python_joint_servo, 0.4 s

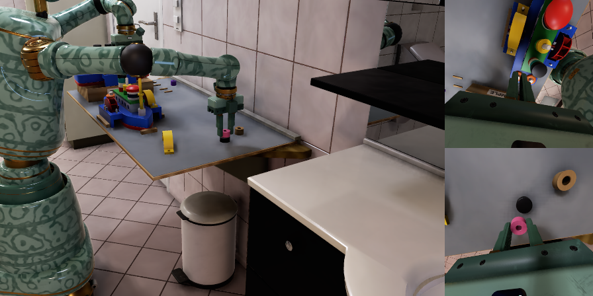R joints 116 46 -115 61 -104 93 -115, 638 -419 821, 0 -1 -100, 99 16 0, 31. L joints 128 24 -93 114 -102 103 -20, 432 45 959, 1 -5 -100, -97 -22 0, 6. Torso joints 180. Base. Camera 99 -1590 1331, 38 83 -40, 91 -40 2
right.servo_j([2.021, 0.806, -1.999, 1.070, -1.811, 1.624, -2.006])
right.gripper.move(0.031)
left.servo_j([2.242, 0.423, -1.616, 1.988, -1.774, 1.795, -0.354])
left.gripper.move(0.006)
torso.move(0.180)
base.move(0.000, 0.000, 0.000)

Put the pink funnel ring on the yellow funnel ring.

right.servo_j([2.151, 0.829, -2.016, 1.450, -1.846, 1.651, -1.675])
right.gripper.move(0.028)
left.servo_j([2.163, 0.640, -1.671, 1.905, -1.843, 1.694, -0.433])
left.gripper.move(0.008)
